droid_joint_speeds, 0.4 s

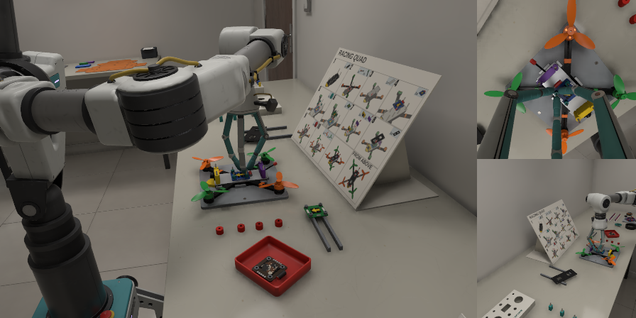R joints 104 35 -88 97 -86 95 45, 540 -74 36, -3 0 -100, -96 -29 3, 10, tips 0 -12 199, 10 5 199, -10 6 199. Torso joints 212. Base. Camera 468 -860 428, 7 90 -42, 99 -11 -8

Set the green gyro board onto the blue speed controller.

[0.03, -0.02, 0.01, -0.01, 0.02, 0.04, 0.01, 0.92, 0.000, 0.000, 0.000, 0.000, 0.000, 0.000, 0.000, 0.000, 0.000, 0.000, 0.000, 0.000, 0.000]
